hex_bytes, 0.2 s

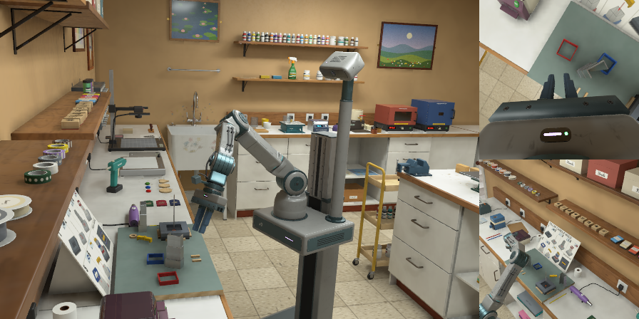R -110 558 1363, -30 89 -34, -77 -1 64, 18. Camera 737, 1 23 97, 100 -4 0

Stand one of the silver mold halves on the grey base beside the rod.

8468A87EE74481796ED5D
